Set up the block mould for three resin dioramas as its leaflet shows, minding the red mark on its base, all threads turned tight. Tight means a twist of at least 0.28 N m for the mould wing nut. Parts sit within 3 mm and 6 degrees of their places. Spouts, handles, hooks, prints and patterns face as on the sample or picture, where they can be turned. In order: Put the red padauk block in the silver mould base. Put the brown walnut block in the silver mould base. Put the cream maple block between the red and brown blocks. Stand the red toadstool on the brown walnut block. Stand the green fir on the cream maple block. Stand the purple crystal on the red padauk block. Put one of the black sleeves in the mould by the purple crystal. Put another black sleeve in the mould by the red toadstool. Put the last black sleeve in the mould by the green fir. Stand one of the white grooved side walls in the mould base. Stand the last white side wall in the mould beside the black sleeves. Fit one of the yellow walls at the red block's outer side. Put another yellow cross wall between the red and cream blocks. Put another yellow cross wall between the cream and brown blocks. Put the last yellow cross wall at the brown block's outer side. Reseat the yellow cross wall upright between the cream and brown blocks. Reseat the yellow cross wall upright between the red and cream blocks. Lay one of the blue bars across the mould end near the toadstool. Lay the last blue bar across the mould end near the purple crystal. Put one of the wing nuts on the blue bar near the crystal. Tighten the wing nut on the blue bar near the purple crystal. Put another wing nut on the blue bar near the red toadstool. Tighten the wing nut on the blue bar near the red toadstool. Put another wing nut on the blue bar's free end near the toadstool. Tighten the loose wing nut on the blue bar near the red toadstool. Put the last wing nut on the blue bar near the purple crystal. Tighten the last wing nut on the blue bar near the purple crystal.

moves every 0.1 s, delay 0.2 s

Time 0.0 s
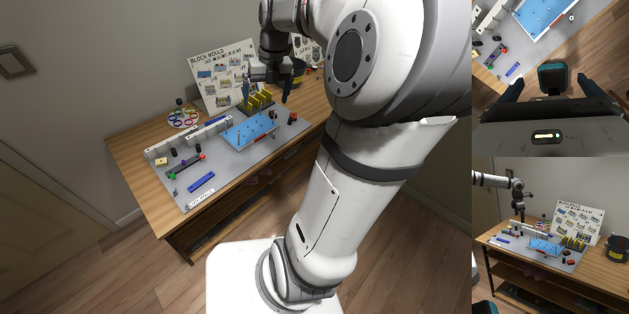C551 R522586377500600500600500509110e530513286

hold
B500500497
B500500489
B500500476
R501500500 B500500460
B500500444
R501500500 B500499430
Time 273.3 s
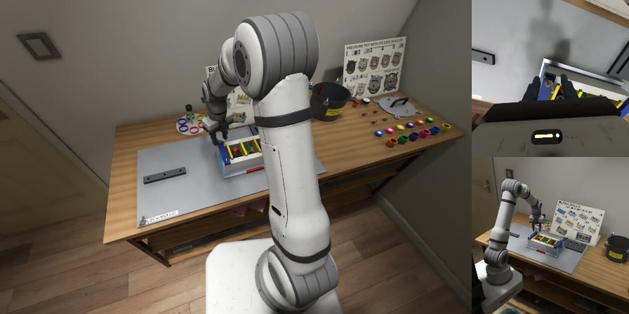C551 R482639386500600501577500564042e511527318

R500500500500500500460
R500500500500500500460
R500500500500500500460
R500500500500500500465
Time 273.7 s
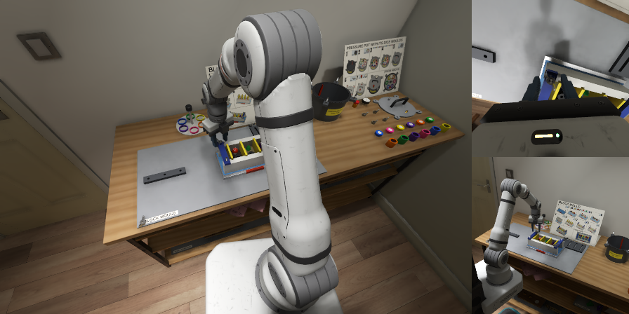C551 R482640385500600501577499564040e512526316

hold
hold
hold
hold
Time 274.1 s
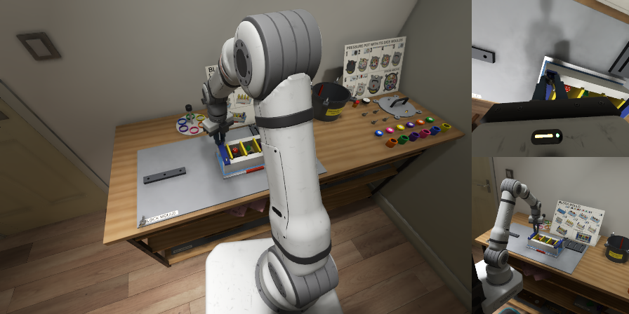C551 R482640385500600501577499564016e512526316

R499500499500503500500
R499500499500520500500
R499500499500538500500
R499500499500547500500
R499500499500549500500
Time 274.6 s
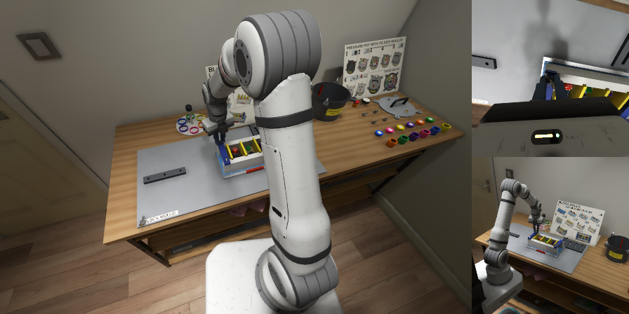C551 R482640385500600501591499541016e511526316

R499500499500550500500
R499500499500550501500
R499500499500550501500
R499500499500550500500
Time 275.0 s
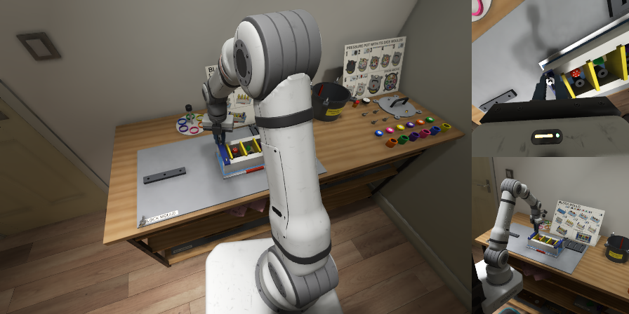C551 R482640385500600501598500480016e511526316

R499500499500550501500
R498499499500550501500
R498499499500549500500
R498499500500548500500
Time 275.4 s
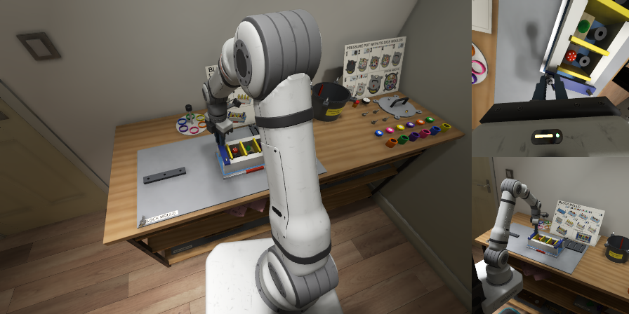C551 R483640385500600500554500416016e512526316

R498499500500539501500
R498499500500529501500
R498499500500523500500
R498499500500522500500
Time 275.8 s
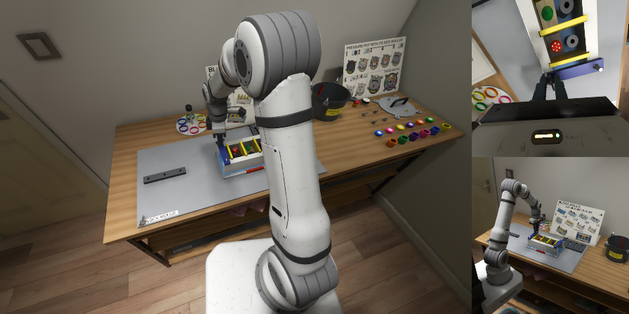C551 R483640385500600500501500400016e511526316

R498499500501523501500
R498499500501522501500
R498499500500517501500
R499499500500513500500
